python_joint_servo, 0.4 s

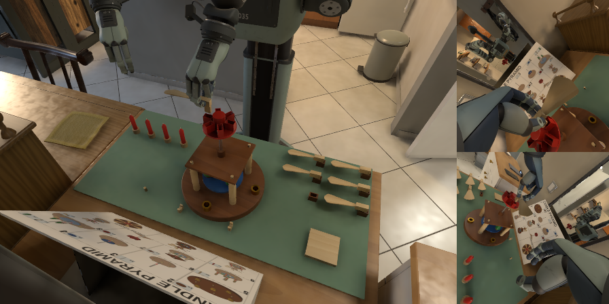R joints 140 51 58 107 53 -17 -61, 508 -201 302, 0 0 -100, 82 57 0, 31, tips 13 18 105, 20 61 105, 5 61 105, -9 34 56. L joints 148 -2 35 92 29 -19 3, 565 21 299, -1 -4 -100, -100 7 1, 8, tips 13 -29 104, 20 -49 105, 6 -48 106, -8 -36 47. Torso joints 729. Base. Camera 968 244 646, -61 -25 -75, -36 93 -2
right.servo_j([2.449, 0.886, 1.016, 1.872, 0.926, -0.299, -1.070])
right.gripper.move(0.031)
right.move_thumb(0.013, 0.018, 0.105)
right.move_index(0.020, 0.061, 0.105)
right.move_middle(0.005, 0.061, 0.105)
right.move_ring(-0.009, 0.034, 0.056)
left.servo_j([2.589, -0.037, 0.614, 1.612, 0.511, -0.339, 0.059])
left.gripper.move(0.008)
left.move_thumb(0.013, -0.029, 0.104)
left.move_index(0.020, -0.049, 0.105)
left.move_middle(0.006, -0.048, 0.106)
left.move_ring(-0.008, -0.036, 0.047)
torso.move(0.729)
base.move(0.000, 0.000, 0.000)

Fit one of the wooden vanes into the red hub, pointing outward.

right.move_thumb(0.012, 0.017, 0.105)
right.move_middle(0.005, 0.062, 0.105)
left.servo_j([2.592, -0.051, 0.603, 1.616, 0.502, -0.317, 0.025])
left.gripper.move(0.000)
left.move_thumb(0.014, -0.040, 0.100)
left.move_index(0.019, -0.045, 0.103)
left.move_middle(0.005, -0.043, 0.103)
